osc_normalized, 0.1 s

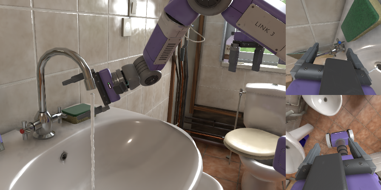R 425 64 1037, 0 0 -100, 0 -100 0, 94. L 439 646 954, 17 91 -39, -32 -32 -89, 94. Camera -271 725 1179, 89 -36 -28, -36 -93 5

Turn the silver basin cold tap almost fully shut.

[0.000, 0.000, 0.000, 0.000, 0.000, 0.000, -1.00, 0.000, 0.000, 0.000, 0.000, 0.000, 0.000, -1.00]
